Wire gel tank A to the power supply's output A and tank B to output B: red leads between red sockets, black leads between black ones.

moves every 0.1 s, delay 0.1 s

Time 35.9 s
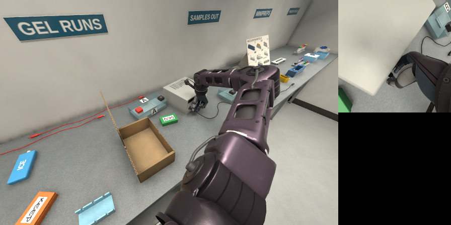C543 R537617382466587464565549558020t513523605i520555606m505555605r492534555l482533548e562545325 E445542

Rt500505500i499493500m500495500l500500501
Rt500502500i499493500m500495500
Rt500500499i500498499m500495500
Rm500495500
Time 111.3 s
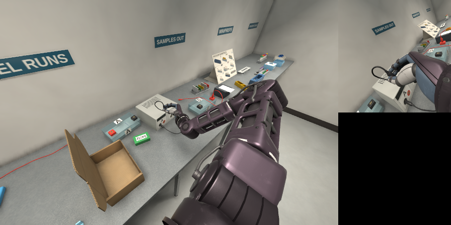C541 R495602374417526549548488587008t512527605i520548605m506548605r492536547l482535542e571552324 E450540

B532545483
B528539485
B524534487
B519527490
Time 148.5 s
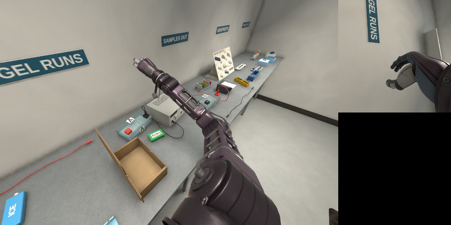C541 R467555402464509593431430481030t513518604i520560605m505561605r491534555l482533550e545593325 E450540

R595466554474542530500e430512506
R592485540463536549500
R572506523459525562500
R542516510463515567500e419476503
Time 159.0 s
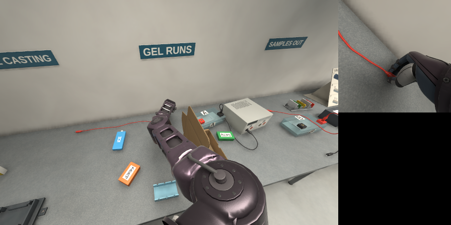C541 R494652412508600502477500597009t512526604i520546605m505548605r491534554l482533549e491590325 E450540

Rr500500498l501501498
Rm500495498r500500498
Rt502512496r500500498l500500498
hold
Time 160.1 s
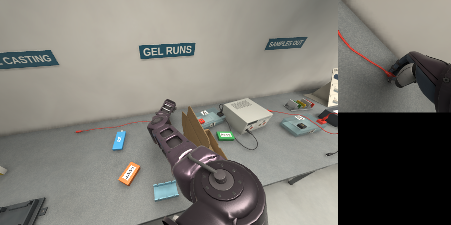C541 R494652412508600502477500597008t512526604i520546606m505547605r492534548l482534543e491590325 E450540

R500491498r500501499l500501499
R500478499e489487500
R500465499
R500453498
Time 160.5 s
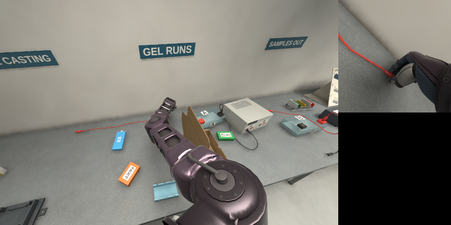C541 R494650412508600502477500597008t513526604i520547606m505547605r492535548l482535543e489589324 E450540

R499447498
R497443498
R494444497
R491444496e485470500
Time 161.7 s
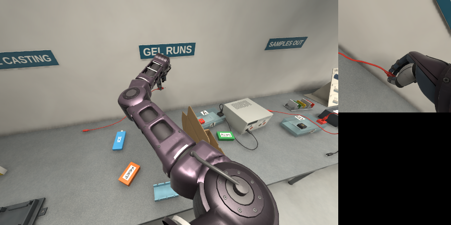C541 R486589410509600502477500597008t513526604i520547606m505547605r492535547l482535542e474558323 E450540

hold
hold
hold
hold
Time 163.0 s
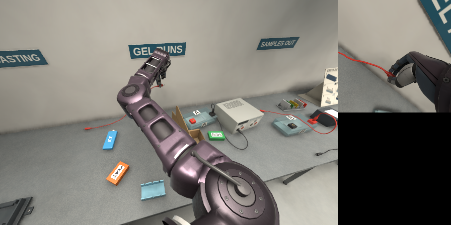C541 R486586409508600502477500597008t513526604i520547606m505547605r492535547l482535542e472555323 E450540

B447460500
B445459500
B443458500
B443457500
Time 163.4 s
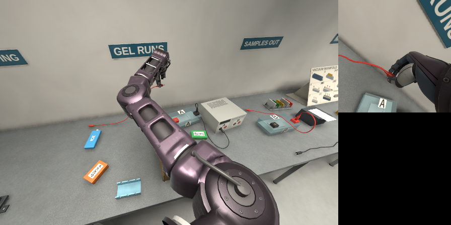C541 R485586409508600502477500597008t513526604i520547606m505547605r492535547l482535542e474555323 E450540

B444458500
Rt501512497i499493497m499494497r499501499 B448461500
B451464500
B457468500
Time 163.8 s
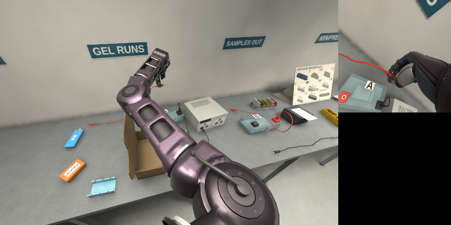C541 R485586409508600502477500597008t512526604i520546606m505547605r491536547l482535542e470555323 E450540

B463472500
B472478500
B480485500
B488491500
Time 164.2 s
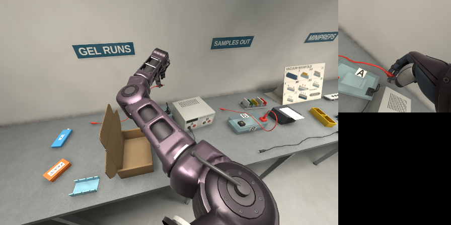C541 R484586409508600502477500597008t512526605i520546606m505547605r491536547l482535542e471555323 E450540

hold
hold
hold
hold
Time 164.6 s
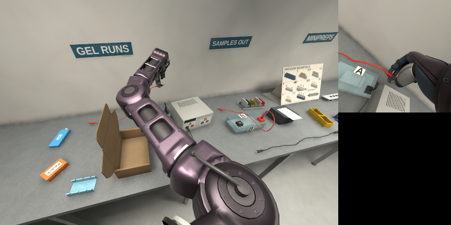C541 R484586409508600502477500597008t512526605i520546606m505547605r491536547l482535542e474555322 E450540

hold
hold
hold
hold
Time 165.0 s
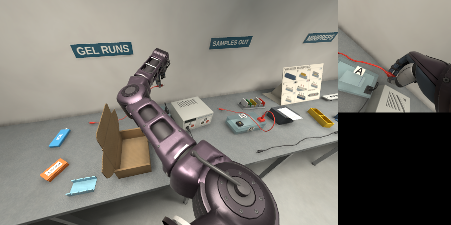C541 R485586409508600502477500597008t512526605i520546606m505547605r491536547l482535542e474555323 E450540

hold
R500500498500501504500
R499502497500502508500
R497504496500504514500
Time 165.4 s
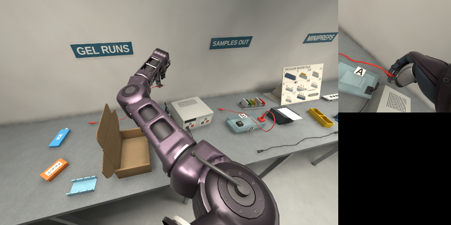C541 R485587409506600502478499597008t512526605i520546606m505547605r491536547l482535542e474555323 E450540

R495506495500505518500
R494506495500506520500
R495507495500506520500
R495507495500506520500
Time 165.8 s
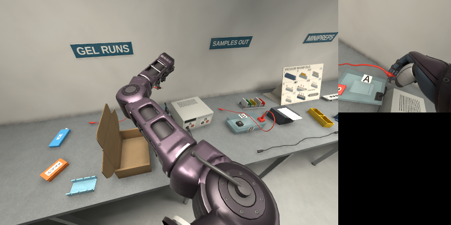C541 R482589408483599502485495599008t512526605i520546606m505547605r491536547l482535542e474555322 E450540

R495508495500506521500
R494508495500506521500
R494508495500506521500
R494508495500506520500
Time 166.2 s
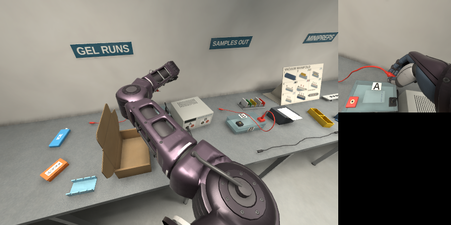C541 R479592407458591505494492600008t512526605i520546606m505547605r491536547l482535542e473555322 E450540

R495508495500506520500
R495509495500506520500e502499502
R495509495501506521500e502494501
R495509495501506521500e504490502
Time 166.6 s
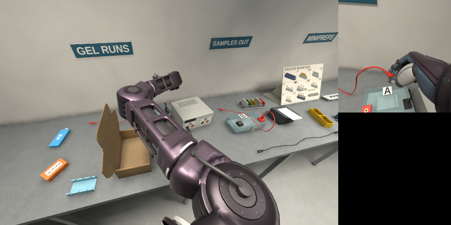C541 R477595406439579508503492600008t512526605i520546606m505547605r491536547l482535542e473556321 E450540

R494508495500506521500e506490504
R493509495500505520500e508490505
R493509495500506520500e507495505
R494509494500506520500
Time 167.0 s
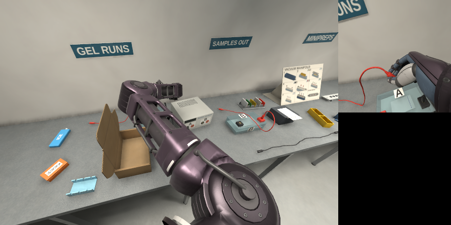C541 R473598405419556515514494599008t512526605i520546606m505547605r491536547l482535542e474552323 E450540

R493509494500506520500
R493509494500505520500
R493510495500506521500
R493509495500506521500
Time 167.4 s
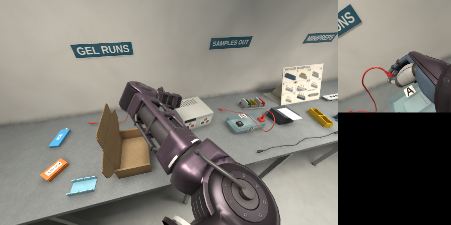C541 R470601404408534522522498597008t512526605i520546606m505547605r491536547l482535542e476553324 E450540

R493509495500506520500
R493507495500504517500
R495505496500503513500
R497503497
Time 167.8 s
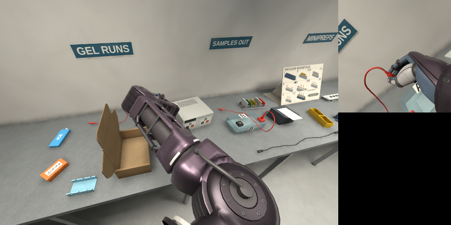C541 R468604403405510528529505596008t512526605i520546606m505547605r491536547l482535542e476557324 E450540

R499501498500501503500
hold
Rt501513496i499494498m500496498
hold
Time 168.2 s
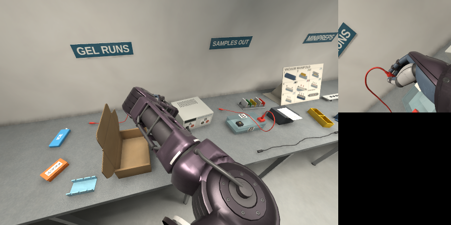C541 R467605403405506529530506595008t512526605i520546606m505547605r491536547l482535542e477559324 E450540

hold
R501499499e494509495
Re485525487
Re480539480
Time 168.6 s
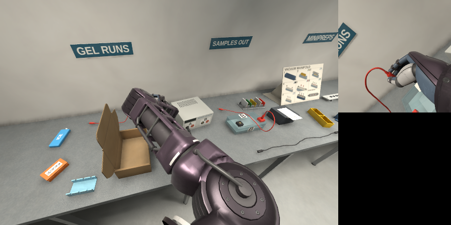C541 R467604403405506529530506595008t512526604i521546606m505547605r491536547l482535542e476559324 E450540

Re482546477
Re488548477
R500499499501501500500e494550477
Re501550479
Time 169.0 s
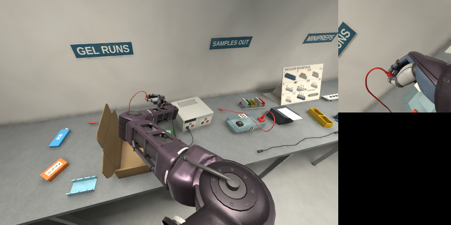C541 R467604403405507529529506595008t512526604i521546606m505547605r491536547l482535542e470575316 E450540

Re507550480
R500499498e514549482
Re520548484
Re526545486
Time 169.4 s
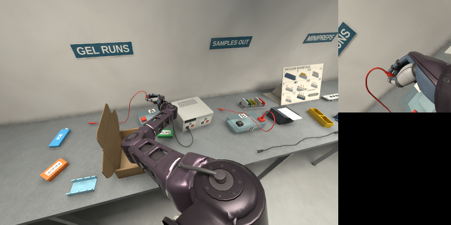C541 R467604403405507530530506595008t512526604i521546606m505547605r491536547l482535542e471593309 E450540

Re531542488
Re536539491
R500498498e542536493
Rt503513496m500494497e546531496
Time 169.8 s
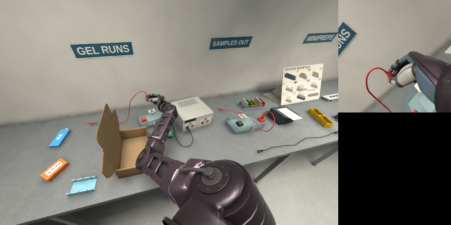C541 R467604403405507530530506595008t512526604i521546606m505547605r491536547l482535542e482609304 E450540

Re549525498
Re550520501
Re539513503
hold
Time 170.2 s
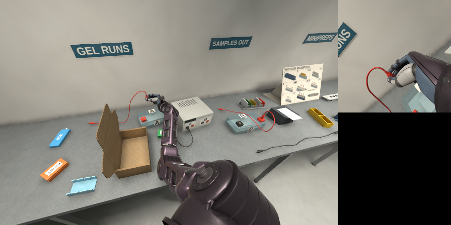C541 R467604403405507530530506595008t513526604i521546606m505547605r491536547l482535542e499620303 E450540

hold
hold
hold
R502515495500499501500
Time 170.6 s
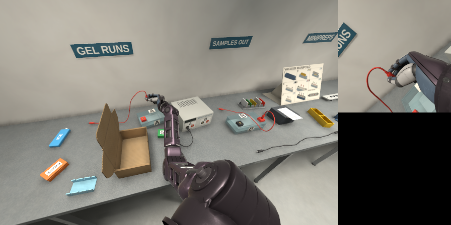C541 R467604403405507530530506595008t513526604i521546606m505547605r491536547l482535542e504621303 E450540

R505531492
R507543489499500501500
R507540490
R504527492499500500500e513506492
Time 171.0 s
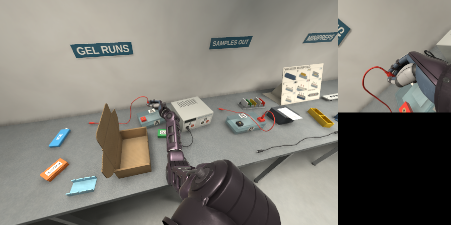C541 R469615400405506529530507595008t513526604i521546606m505547605r491536547l482535542e507624300 E450540

R502513496
hold
hold
hold
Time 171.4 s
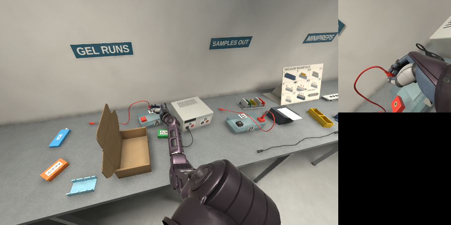C541 R470621399405506529529507595008t513526604i521546606m505547605r491536547l482535542e511626297 E450540

hold
hold
R499499499i497493497m500495498
R498499499
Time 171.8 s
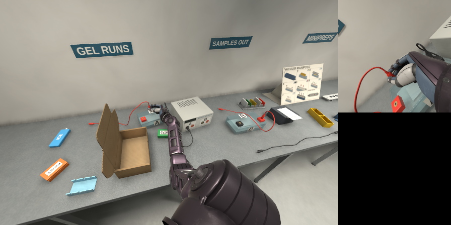C541 R470621399404506529529508595008t513526604i521546606m505547605r491536547l482535542e511626297 E450540

hold
hold
hold
R490500490500500499500e503504494
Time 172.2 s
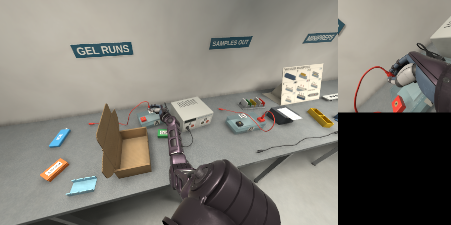C541 R469621399404506529529508595008t513526604i519547606m506547605r491536547l482535542e510626297 E450540

R479502482e503507488
R473504477501500498500e502508484
R475505479e500507486
R483509485e504505491
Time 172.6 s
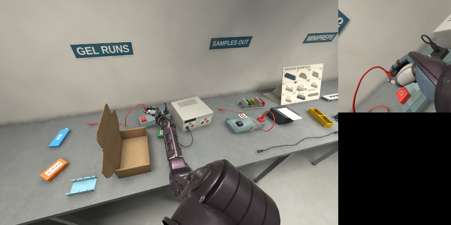C541 R462622393405508529530507595008t513526604i519547606m506547605r491536547l482535542e511628294 E450540

R492511492i499494498e508502497
R498509498e508500501
R500504499e505500501
Re502500501
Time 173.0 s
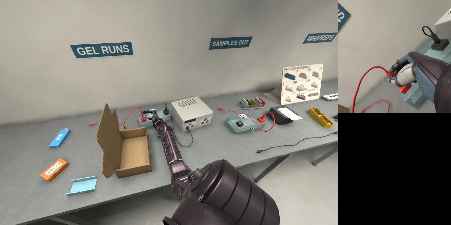C541 R459626391405508529530506595008t513526604i519547606m506547605r491536547l482535542e512629291 E450540

hold
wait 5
R500500499
Rt501513496
hold
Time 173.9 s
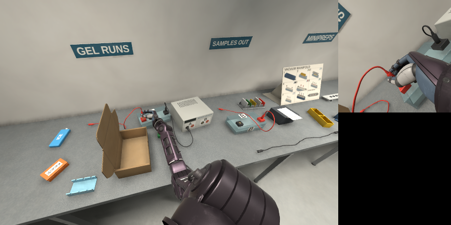C541 R459626391405508529530506595008t513526604i519547606m506547605r491536547l482535542e513629292 E450540

R500499499
hold
hold
R500501500
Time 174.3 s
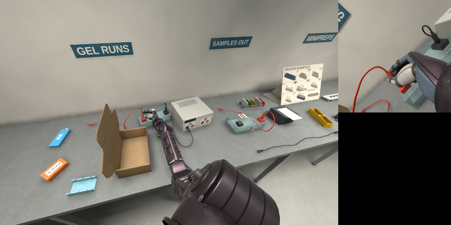C541 R459626391405508529530506595008t513527604i519547606m506547605r491536547l482535542e513629292 E450540

R500502500
R500504500
R500504499
R500506499
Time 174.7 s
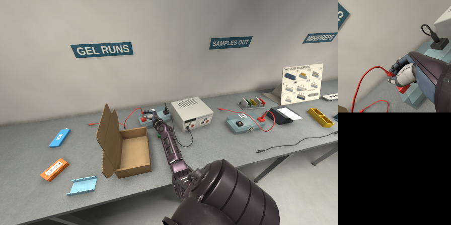C541 R459627391405508529530506595008t513527604i519547606m506547605r491536547l482535542e514629292 E450540

R500506499500500499500
R500505499
hold
hold
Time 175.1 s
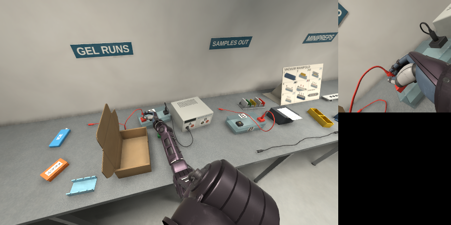C541 R459629391405509529530506595008t513527604i519547606m506547605r491536547l482535542e515629292 E450540

hold
Rt500512496i500494498
hold
hold
R499499499498500496500
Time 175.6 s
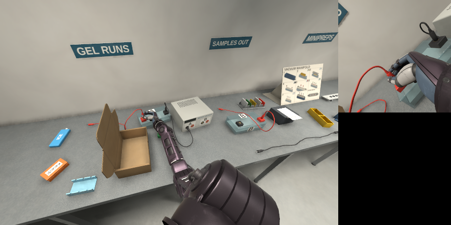C541 R459629391405509529530506595008t513527604i521547606m506547605r491536547l482535542e515629293 E450540

R499499499497500492500
R499499499498500492500
hold
hold
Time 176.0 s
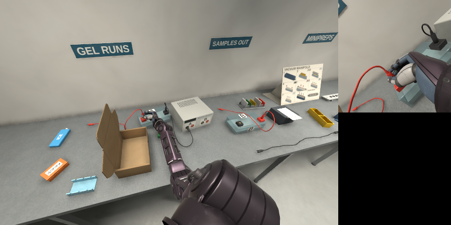C541 R459629391406516529530506595008t513527604i521547606m506547605r491536547l482535542e512629292 E450540

hold
R500502500t500519493i497491496m499491495r500500501l500499501
R500504499t501526489i497487495m498488493e508500503
R500505499i497487495e511500504
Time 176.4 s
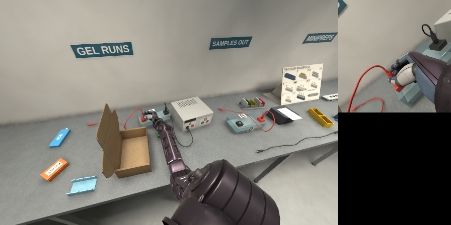C541 R459629391406517529530506595007t513527604i520547606m506547605r491536547l481535543e512629292 E450540

R499505499t502526489e511500503
Rt502526488r500500499l501501500
Ri496486494
R499503499
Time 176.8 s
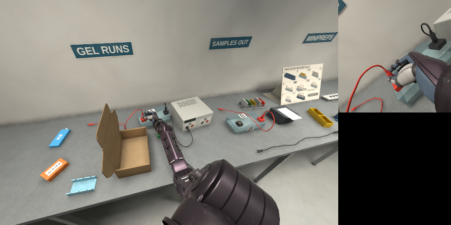C541 R459630391406517529530506595006t514528604i521547606m501546604r491536547l482535543e515629293 E450540

hold
hold
Rt499526489i494486494m503488494
hold
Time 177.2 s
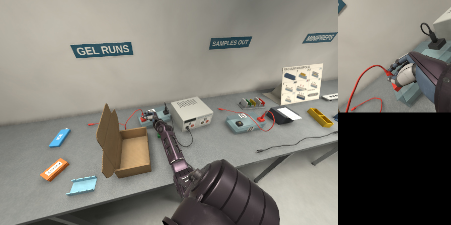C541 R459630391406517529530506595006t514528604i523546606m501546604r491536547l482535543e515629293 E450540

Rt499520492i496489495m503490495
R498500499t500506498i500495498m501497498
R498498499t500498500i503501500m499501500
Rt500497500i502503500m498503500
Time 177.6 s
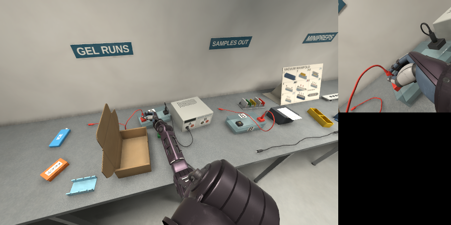C541 R459630391406517529530506595007t515527604i521547606m503546604r491536547l482535543e515629293 E450540

Rt500496500i502505500m498505500
Rt499495500i500509500m500509501r500500503l500498502
R499498499i499506500m501506501r500499503l500499502
R498493499t499500500i498503500m502503501r500498506l500498504
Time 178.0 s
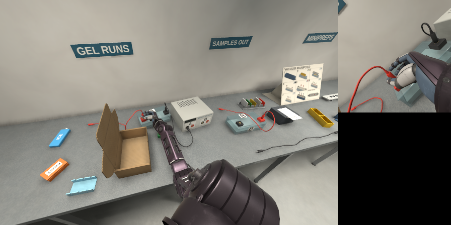C541 R459630391406517529530506595019t514522604i522554606m501554605r491536549l482534544e515629293 E450540

R498489499t499506500i498493499m504497500r500498506l501499506
R498490498m503496500
Rt499505500i499494500m502495500
Rt500504500i500495500m500495500
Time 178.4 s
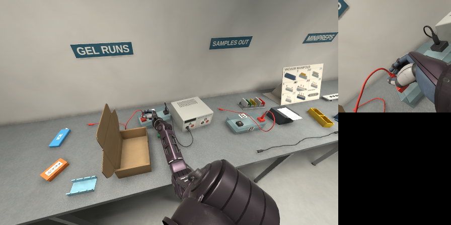C541 R459627391406517529530506595013t513525604i520550605m505552605r491533555l482533550e513629292 E450540

Rt500504500i500495500m500495500
Rt500499500i500494500m499500500
Rt501507498i499497499m500496498
Rt502521492i498492496m499490495r500501498l500500498
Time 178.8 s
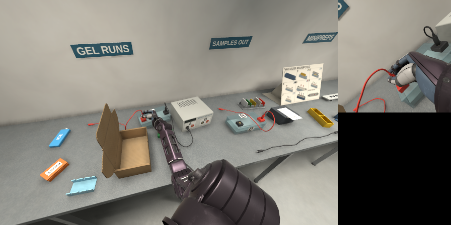C541 R459627391406517529530506595008t513526605i520545606m505549606r491533555l482533550e513629292 E450540

Rt504532484i496487492m499485492r500500497
Rt504535482i496483491m499482491l501500498
Ri498483491r500500498l501500498
Rt503531483r500500498
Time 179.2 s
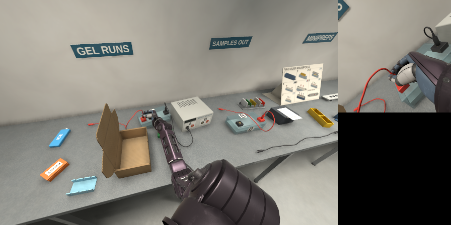C541 R459627391406517529530506595002t514532604i517544605m504548605r491534553l482533548e513629292 E450540

Rm500482490r500500498l500500498
Rr500500498l500500498
R499501499
R499502499t503532482r500501498l500501498
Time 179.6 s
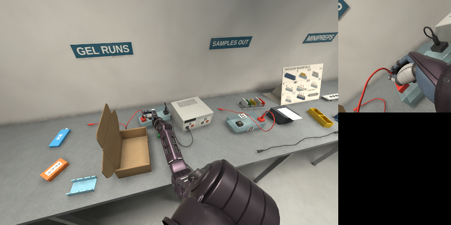C541 R459627391406517529530506595002t515532604i519544605m505548605r492533551l482533546e513629292 E450540

R499504500
R499505499
R499506499r500501498l500501499
R498507499
